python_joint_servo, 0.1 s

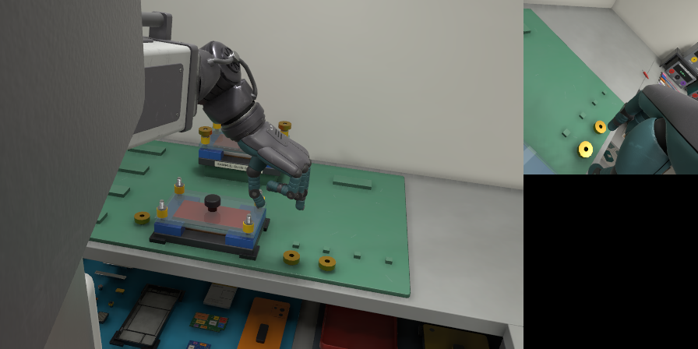R joints 25 79 7 -37 -70 82, 487 -311 118, 0 0 -100, -11 -99 0, 26, tips 15 16 122, 16 78 123, 6 36 87, -9 32 78, -18 32 70. Torso joints 710. Base. Camera -204 -227 536, 88 -7 -47, -5 -100 5
arm.servo_j([0.428, 1.381, 0.007, -0.652, -1.229, 1.430])
arm.gripper.move(0.026)
arm.move_thumb(0.015, 0.016, 0.122)
arm.move_index(0.016, 0.078, 0.123)
arm.move_middle(0.006, 0.036, 0.087)
arm.move_ring(-0.009, 0.032, 0.078)
arm.move_little(-0.018, 0.032, 0.070)
torso.move(0.710)
base.move(0.000, 0.000, 0.000)

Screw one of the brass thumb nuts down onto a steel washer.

arm.servo_j([0.462, 1.318, 0.013, -0.670, -1.156, 1.442])
arm.gripper.move(0.024)
arm.move_thumb(0.015, 0.015, 0.122)
arm.move_index(0.015, 0.077, 0.123)
arm.move_middle(0.006, 0.037, 0.087)
arm.move_ring(-0.009, 0.032, 0.077)
arm.move_little(-0.018, 0.032, 0.071)
